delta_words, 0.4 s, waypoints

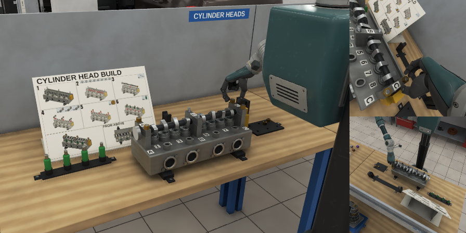R 238 466 1194, -1 100 0, -89 -1 46, 30, tips 15 24 124, 23 69 125, 6 69 125, -10 40 66, -22 39 59. Base. Camera 640, 1 42 91, 100 -3 0

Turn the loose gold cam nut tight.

R right 0 cw 2 close 12t500507500i500493500m500492500r500500500l500500499 B500500500
